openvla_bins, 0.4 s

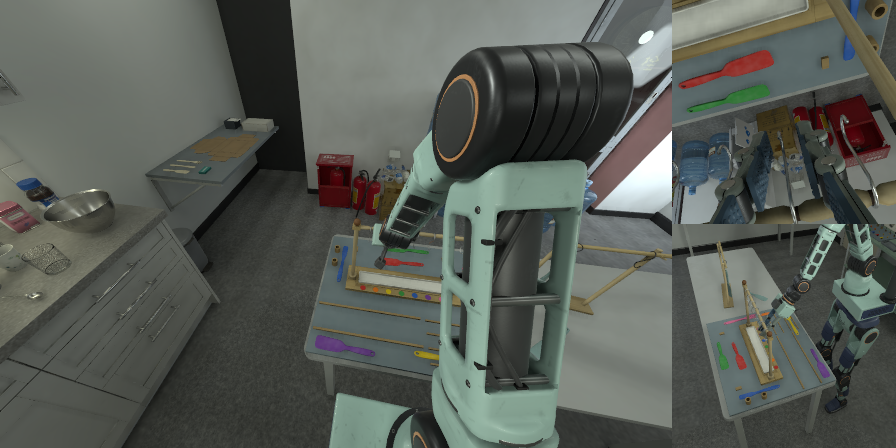R 171 58 788, 11 14 98, -99 -11 13, 26. Base. Camera 1597, 0 -74 -67

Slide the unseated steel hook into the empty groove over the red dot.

128 128 128 129 128 128 1 128 128 128
